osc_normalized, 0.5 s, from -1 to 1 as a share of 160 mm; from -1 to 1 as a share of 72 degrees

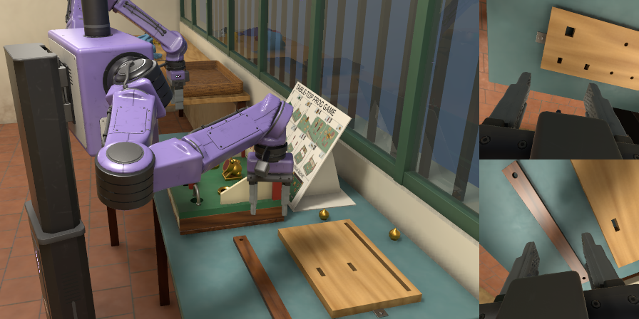R 272 -427 150, 1 0 -100, 83 -56 0, 56. L 401 370 171, 0 0 -100, -20 -98 0, 69. Base. Camera -256 -1202 653, 47 80 -38, 86 -50 0

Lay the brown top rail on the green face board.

[-0.222, -0.192, -0.132, 0.000, -0.001, 0.217, -0.25, 0.000, 0.000, 0.000, 0.000, 0.000, 0.000, -0.47, 0.000, 0.000, 0.000]
